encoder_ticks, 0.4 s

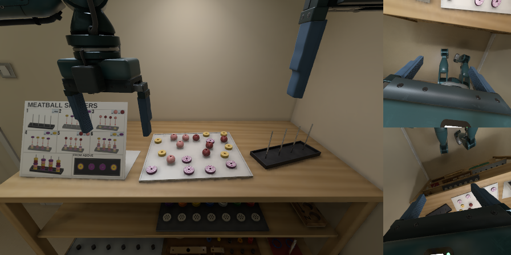R joints 160 33 -115 93 -33 106 -124, 318 -153 420, 0 0 -100, 0 100 0, 110. L joints 145 41 -113 102 -48 98 -124, 376 180 323, 0 0 -100, 0 -100 0, 110. Torso joints 363. Base. Head 6 27. Camera 121 9 461, 89 9 -45, 10 -99 0
3873,2420,741,3112,1677,3252,634,110,3700,2511,767,3208,1504,3163,637,110,363,0,0,2048,2116,2355

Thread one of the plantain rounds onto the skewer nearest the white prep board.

3874,2420,742,3112,1678,3252,635,110,3700,2511,767,3209,1505,3163,637,110,363,54,-4,2196,2116,2355
